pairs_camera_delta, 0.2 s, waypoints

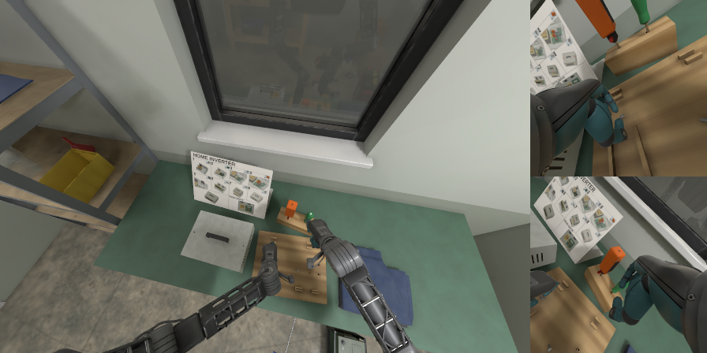R 178 232 692, 0 51 86, -15 -85 51, 10, tips 18 29 106, 18 65 108, 6 44 74, -10 40 66. L 32 377 845, 0 51 86, 0 86 -51, 6, tips 18 -32 106, 18 -63 107, 6 -43 74, -10 -40 65. Base. Head 11 59. Camera 946, 0 -52 -86

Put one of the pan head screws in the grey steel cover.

R: position x=+0 y=+0 z=+0 thumb thumb_x=+0 thumb_y=+0 thumb_z=+0 middle middle_x=+0 middle_y=+0 middle_z=+0 ring ring_x=+0 ring_y=+0 ring_z=+0 | L: position x=-3 y=+1 z=+5 rotation rx=+0.0 ry=-0.5 rz=-0.7 grip=-1 thumb thumb_x=+0 thumb_y=+1 thumb_z=+1 index index_x=+0 index_y=+0 index_z=+1 middle middle_x=+0 middle_y=+0 middle_z=+1 ring ring_x=+0 ring_y=+0 ring_z=+1 | base forward=+0 left=+0 turn_left=+0.0 | head pan=+0.1 tilt=+0.0
